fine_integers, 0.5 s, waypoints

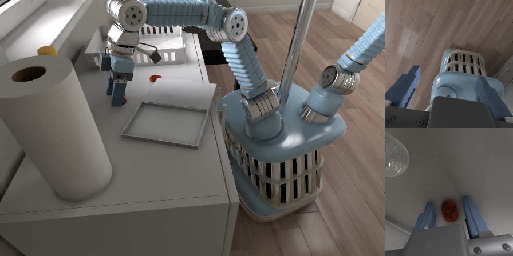R 78 -721 883, 1 -34 -94, -100 -3 0, 47. L 424 202 899, 0 0 -100, 0 -100 0, 94. Camera 681 -739 1275, -68 28 -68, 39 92 -2
7827,-72078,88291,20675,-19991,3666,4666,42442,20199,89923,-31404,1,34,9400

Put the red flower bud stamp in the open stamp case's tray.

7945,-72017,87659,20685,-19991,3658,4666,42440,20250,89915,-31412,-1,18,9400
